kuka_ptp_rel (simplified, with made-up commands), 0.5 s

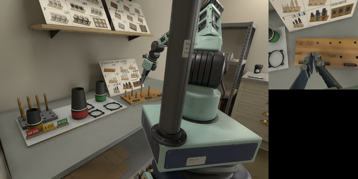R joints 36 50 49 94 -35 34 -18, 651 46 153, 31 26 -91, 64 -77 0, 5. Torso joints 392. Camera -369 276 445, 93 -16 -33, -16 -99 4

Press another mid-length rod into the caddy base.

PTP_REL {A1 -0.06, A2 1.18, A3 -0.06, A4 -1.92, A5 0.10, A6 0.91, A7 -1.12}
GRIP(0.0)
